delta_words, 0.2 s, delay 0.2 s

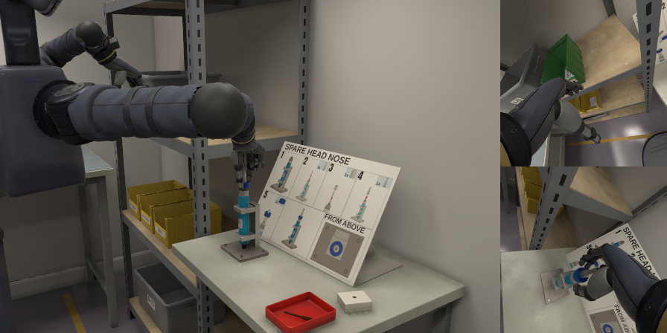R -21 331 1148, 1 100 0, 21 0 98, 41, tips 15 19 124, 24 74 125, 6 75 126, -10 39 64, -21 39 59. L -362 144 1372, 0 100 0, -71 0 -71, 96, tips 15 12 123, 21 -106 124, 4 -106 125, -13 -107 122, -28 -104 102. Base. Camera 532, 0 25 97, 100 1 0

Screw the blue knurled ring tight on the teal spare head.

R right 1 away 1 ccw 36 open 1t499500500i500500500m500500500r500501502l500500501 L right 0 B500500500
